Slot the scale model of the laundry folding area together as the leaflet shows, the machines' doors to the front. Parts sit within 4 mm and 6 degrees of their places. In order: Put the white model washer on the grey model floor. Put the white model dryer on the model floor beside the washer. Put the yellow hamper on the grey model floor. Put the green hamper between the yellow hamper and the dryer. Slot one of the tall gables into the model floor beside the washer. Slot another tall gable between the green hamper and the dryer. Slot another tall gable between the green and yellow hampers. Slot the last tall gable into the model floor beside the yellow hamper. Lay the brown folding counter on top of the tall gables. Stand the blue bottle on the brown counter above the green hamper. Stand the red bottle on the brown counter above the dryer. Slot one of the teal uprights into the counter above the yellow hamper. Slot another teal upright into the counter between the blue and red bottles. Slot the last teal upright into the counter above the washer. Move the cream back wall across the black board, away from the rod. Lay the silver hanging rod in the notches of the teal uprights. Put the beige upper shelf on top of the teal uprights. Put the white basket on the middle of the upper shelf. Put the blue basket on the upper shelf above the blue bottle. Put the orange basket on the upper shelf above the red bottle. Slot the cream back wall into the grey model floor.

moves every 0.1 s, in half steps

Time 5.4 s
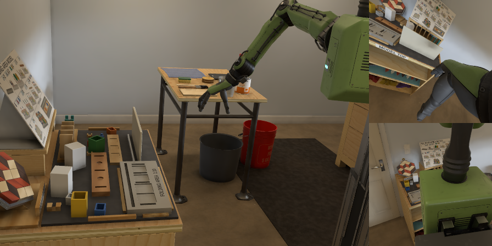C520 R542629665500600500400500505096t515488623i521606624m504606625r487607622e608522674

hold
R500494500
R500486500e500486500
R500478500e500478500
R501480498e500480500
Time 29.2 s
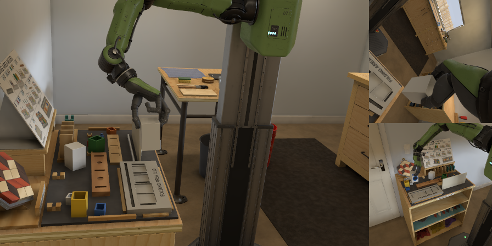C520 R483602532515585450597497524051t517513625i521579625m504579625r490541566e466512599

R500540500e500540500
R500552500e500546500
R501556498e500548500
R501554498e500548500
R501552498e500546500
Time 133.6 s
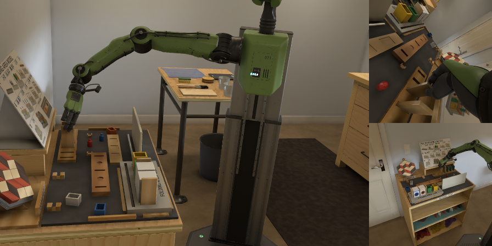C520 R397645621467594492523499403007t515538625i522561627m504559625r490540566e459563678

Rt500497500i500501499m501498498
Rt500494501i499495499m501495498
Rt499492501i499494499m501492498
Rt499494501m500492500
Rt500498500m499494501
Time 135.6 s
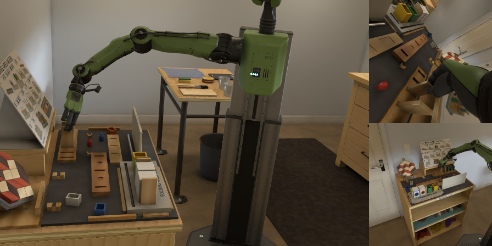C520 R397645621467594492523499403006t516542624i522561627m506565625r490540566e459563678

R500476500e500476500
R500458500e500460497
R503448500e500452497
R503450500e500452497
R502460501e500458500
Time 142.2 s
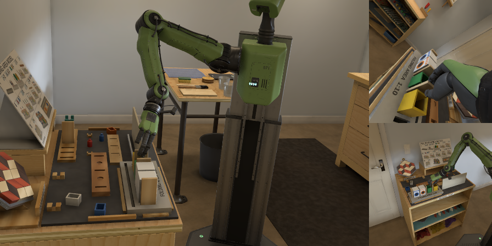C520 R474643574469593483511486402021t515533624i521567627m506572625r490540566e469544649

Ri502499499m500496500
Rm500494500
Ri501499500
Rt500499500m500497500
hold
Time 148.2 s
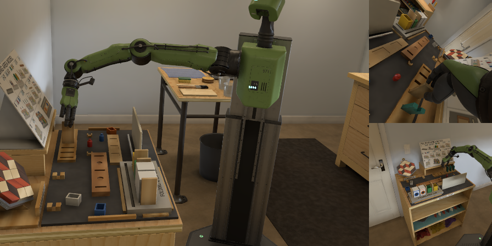C520 R394644632483598496523500403022t515528624i524565626m506565625r490540566e459576675

Rt500502500i499500500m499500500
Rt501509500i497492500m498491500
hold
Ri499492500
Rt500503500
Rt499504499i500496499m500497499
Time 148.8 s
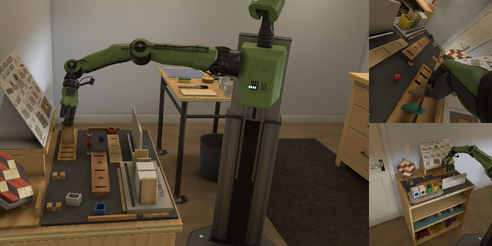C520 R394644632483598496523500403007t516536625i521557626m504557626r490540566e459576675

Rt499506499i499495498m499496499
Rt499508498m499495499
Rt499510497i499496497m500495498
Rt500512497i499495498m501495498
Rt500513495i500495497m502495497
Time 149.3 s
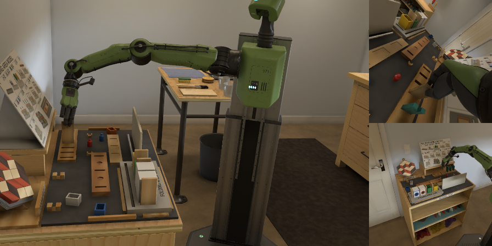C520 R394644632483598496523500403005t515536625i520557625m503556626r490540566e459576675

hold
hold
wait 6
R500496500
R500488500e500488500
R501474498e500474500
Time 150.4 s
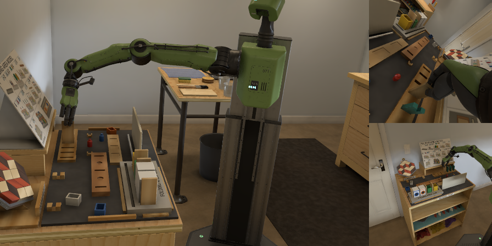C520 R394643632483598496523500403004t515537624i521557625m505556625r490540566e459575675

R503462500e500462500
R503452500e500456500
R502442501e500452497
R502444501e500452497
R503448500e500452500
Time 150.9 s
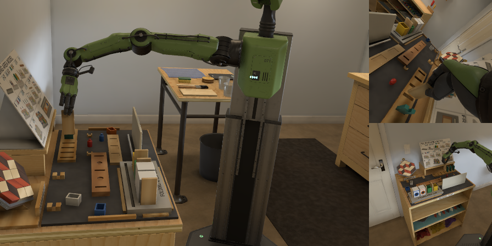C520 R394631632483599496523500403004t515537624i521557625m505556625r490540566e459563675

R503452500e500454500
R503450500e500454500
R502452501e500454500
R502450501e500454500
R502450501e500454500
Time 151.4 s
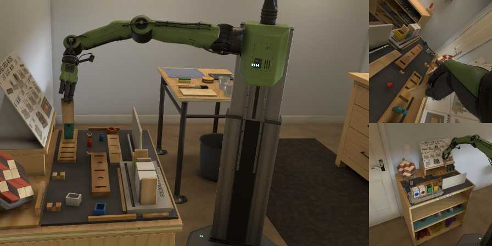C520 R394619632483599496523500403004t515537624i521557625m505556625r490540566e459551675

R501450498e500454500
R503452500e500454500
R503450500e500454500
R503452500e500454500
R503458500e500454503
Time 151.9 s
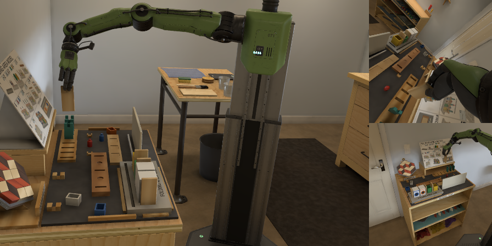C520 R394606632483599496523500403004t515537624i521557625m505556625r490540566e459538675

R502472501e500462503
R502484501e500480503
hold
hold
hold
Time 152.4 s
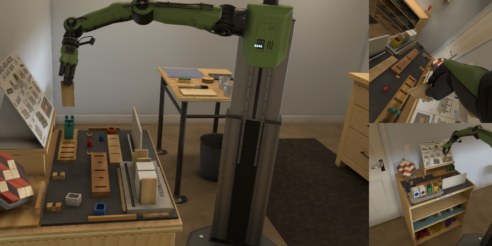C520 R394602632483598496523500403004t515537624i521557625m505556625r490540566e459533676

hold
R504500495
R514506476498498499500
R526512452494498498500
R539516429491496498500
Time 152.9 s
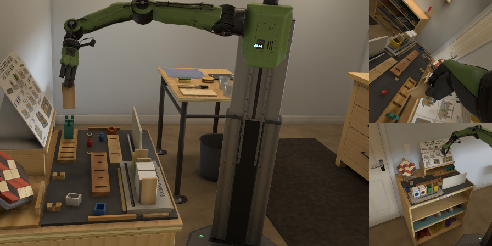C520 R397604627484599494524498403004t515537624i521557625m505556625r490540566e459533675

R550518419491496498500
R556520417491496498500
R561520421491496498500
R566520425492498501500
R570518428492498501500
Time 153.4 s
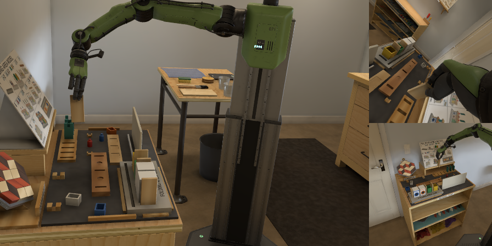C520 R411609607485598487527491404004t515537624i521557625m505556625r490540566e459530673

R576518431492498501500
R581520437493498502500
R585520442492500504500
R588518451493502505500
R594522460495502503500
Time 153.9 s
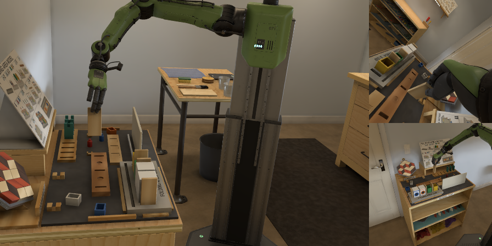C520 R432614591483597481527487405004t515537624i521557625m505556625r490540566e459527673

R598520471496502505500
R602518479495502506500
R603516490497504507500
R604516501499504507500
R600514513503502505500
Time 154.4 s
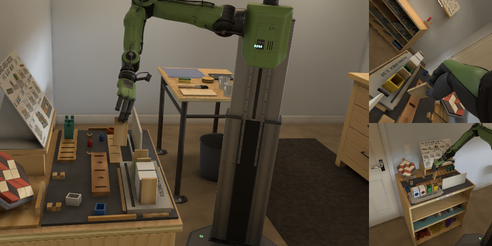C520 R457619586476595480525486404004t515537624i521557625m505556625r490540566e459527673

R580516515514498498500
R557522512522496495500
R533520504522496495500
R516514500517496495500
R506506499
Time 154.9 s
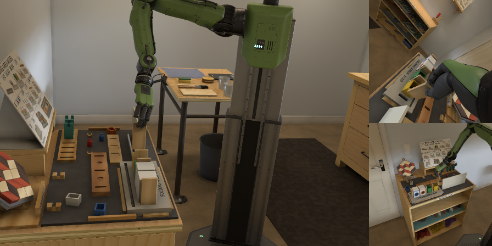C520 R471624589479597493527499404004t515537624i521557625m505556625r490540566e462519660

hold
hold
hold
hold
R501510498e501508498
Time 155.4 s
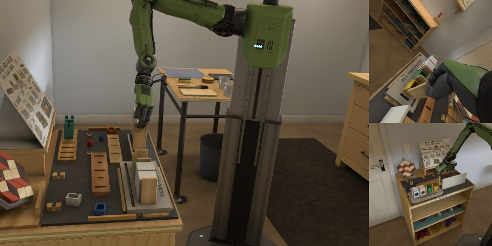C520 R471624589479598494528500404004t515537624i521557625m505556625r490540566e462519659

R500526500e501526498
R500544500e501540496
R500552500e502546494
R501552498e501546496
R500544497e500546500
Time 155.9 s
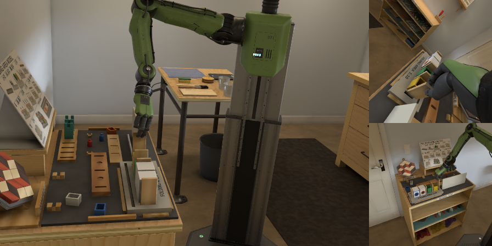C520 R471634590479598495527501404004t515537624i521557625m505556625r490540566e462529659

R501526498e499530502
hold
hold
hold
hold
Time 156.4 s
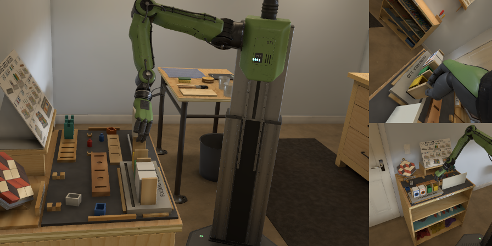C520 R471637589479598494528500404004t515537624i521557625m505556625r490540566e462533659

hold
R500506500
R500516500e501516498
R501526498e501526498
R501528498e500528497
R501518498e501518498
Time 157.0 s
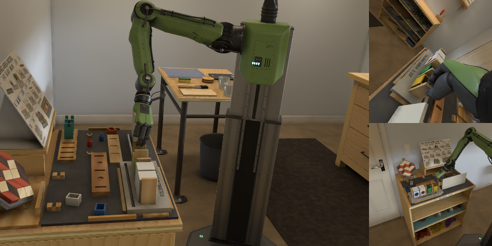C520 R471641589479598494528500404004t515537624i521557625m505556625r490540566e462537659

hold
hold
hold
hold
Rt499501500i500499501m499500500
Rt499500500i500499500m500499500
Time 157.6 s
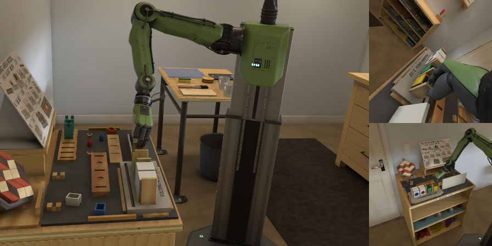C520 R471643589479598494528500404005t515537624i521557625m505557626r490540566e462538659

Rt500499500i500501500m500501500
Rt500498499i500502499m500502499
Rt500497500i500504500m500504500
Rt500494500i500506500m500507500
R500500500i501505500m501506500
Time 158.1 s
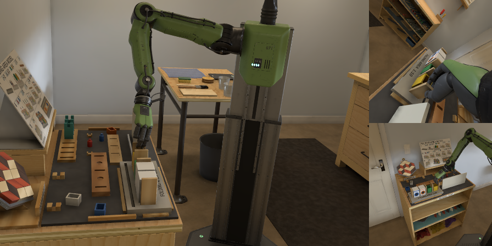C520 R471643589479598494528500404016t515531624i521563625m505563625r490540566e462538659

R500496500494502501500i502503500
R502488501486502502500m501501500
R503478503477506507500
R503472505475512516500
R506466505477516522500t500499500i501500501
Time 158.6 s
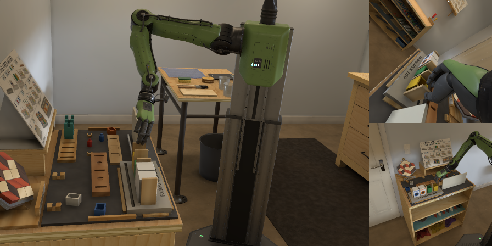C520 R471638589472594481522487403020t515529624i523565625m506565625r490540566e460545671

R507456501483520527500
R506452499487520526500
R503462500491514518500
R502476501494508511500
hold
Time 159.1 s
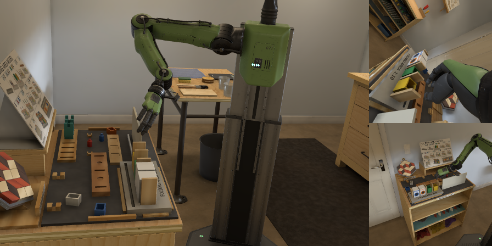C520 R471629589454586477513481403021t515529624i524565626m506565625r490540566e459550678

hold
hold
hold
hold
R500496500
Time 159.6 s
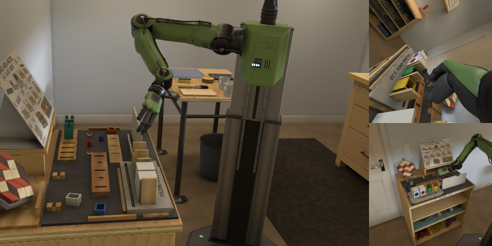C520 R471629589454586477513481403021t515529624i524565626m506565625r490540566e459550678

R500488500e501486498
R500478500e500476500
R502478501e500478503
hold
hold
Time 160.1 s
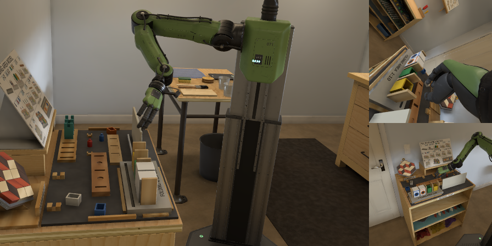C520 R472625590454586477513481403021t515529624i524565626m506565625r490540566e459547678

hold
hold
hold
R488502503495510496500t500495500i500506500m501506500
R473506504489518491500t500486500i500514500m501514500
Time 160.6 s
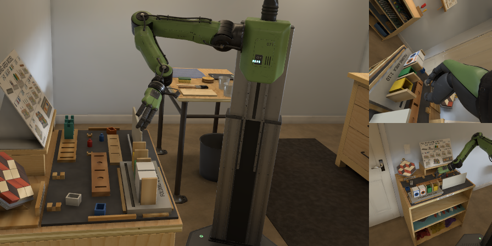C520 R471625590455586477511480403023t515527624i524566626m506566625r490540566e459548679

R463512508483526489500t500479500i500521500m500521500
R458516507483530489500t500479500i500520500m500520500e514602562
R458520507483534486500e521602550
R460522501484534487500e528602538
R461522497484534487500
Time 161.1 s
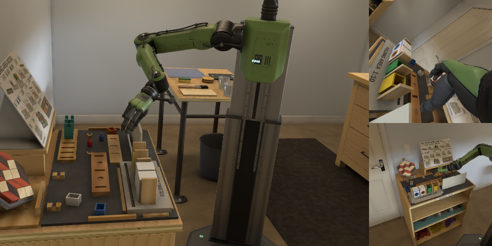C520 R461630591458588476482466408073t514503624i524591626m506591625r490540566e463571692

R463524496484534487500
R463526491487536487500
R464528487488536486500
R465528482491536485500
R465526480494536485500
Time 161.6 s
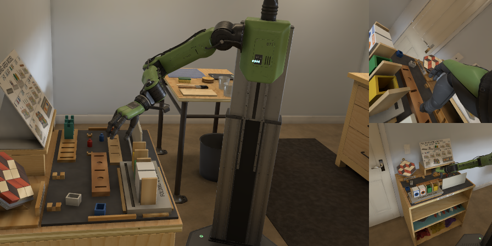C520 R451638589463591481447462424074t514502624i524591626m506591625r490540566e474597692

R468528477495536483500
R466528475497534482500
R467526474497534482500
R469526475499534482500
R472526475502534478500
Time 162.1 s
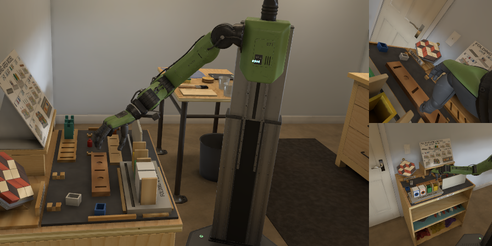C520 R443646582474596489421472445074t514502624i524591626m506591625r490540566e484612677

R473526473503534480500
R474524474505532478500
R476524476505532478500
R480528477506530477500
R483530479506528477500
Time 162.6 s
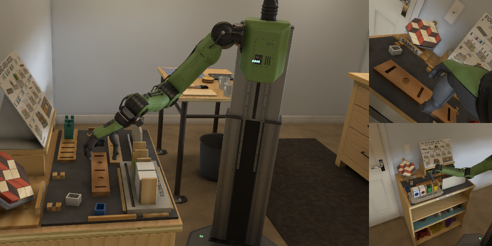C520 R438654576493600498405493469074t514502624i524591626m506591625r490540566e490614657

R490530484504520483500
R495526493502512488500
R498516499
hold
R499500502500500500500
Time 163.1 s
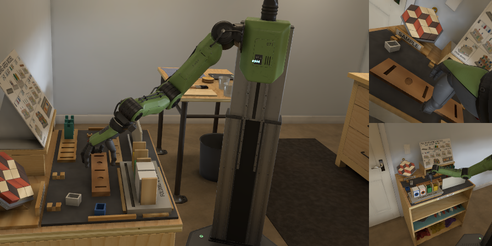C520 R438658574500600500403500477074t514502624i524591626m506591625r490540566e492613649

hold
hold
R502500501
R502510501e500510500
R500526500e500526500
R500538500e500538500
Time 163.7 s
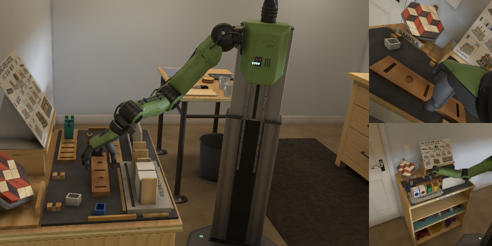C520 R438661574500600500403500477074t514502624i524591626m506591625r490540566e492615649

R501536498e500540500
R501524498e500526500
R500508500
hold
hold
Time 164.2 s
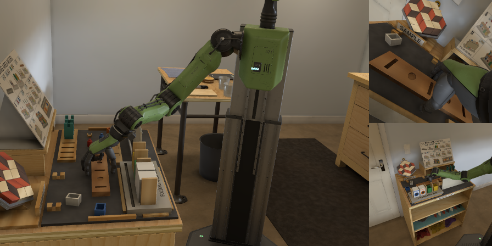C520 R438666574500600500403500477074t514502624i524591626m506591625r490540566e491621649

hold
Rt502507500i497493499m498493500
Rt502511500i497490500m498489500
Ri498491500m498491500
hold
Rt500503500i500497499m499497499
Rt501505500i500496499m499496499
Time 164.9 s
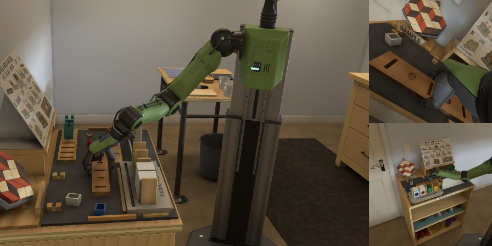C520 R438666574500600500403500477055t516511625i521581625m503581625r490540566e491621649

Rt501506500i499495499m500495499
Rt501508499i499495499m500494499
Rt501510500i499495500m501494500
Rt501512499i500495500
Rt501514499i501495501m501495500
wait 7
R500494500e500494500
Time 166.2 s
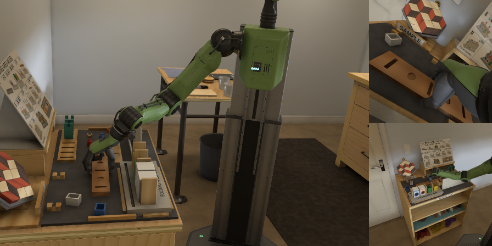C520 R438666574500600500403500477053t517512625i522581626m505581626r490540566e491621649

R500482500e500482500
R501466498e500466500
R501450498e498456499
R503438500e498452499
R502440501e497452500
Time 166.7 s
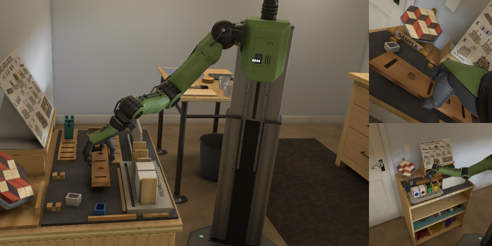C520 R438656574500600500403500477053t517512625i522581626m505581626r490540566e491612649

R500446500e500452500
R500450500e500452500
R500450500e500452500
R502450501e500454500
R502450501e500454500
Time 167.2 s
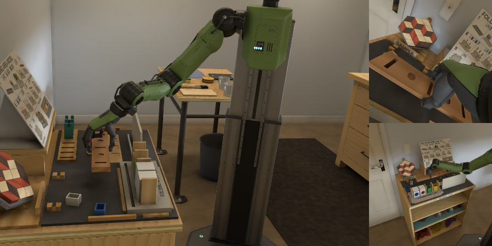C520 R438642574500600500403500477053t517512625i522581626m505581626r490540566e491600649

R500450500e500454500
R500454500e500454500
R500462500e503456500
R502476501e503468500
hold
